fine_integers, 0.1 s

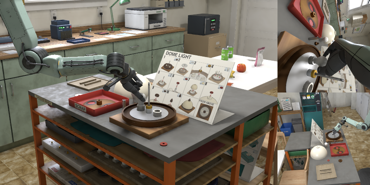R 628 -109 114, 62 -7 -78, 11 99 0, 29, tips 19 23 149, 20 89 150, 8 52 89, -13 48 79. Base. Camera 148 -1456 606, 32 90 -31, 94 -33 -1
62830,-10850,11442,1407,24628,-434,2874,1947,2295,14873,1955,8919,15000,836,5239,8942,-1332,4845,7931,0,0,0

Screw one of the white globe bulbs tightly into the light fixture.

62767,-10779,11305,1018,24776,-280,834,1945,2956,14823,2002,8177,14998,835,5241,8954,-1330,4845,7941,4,0,-3
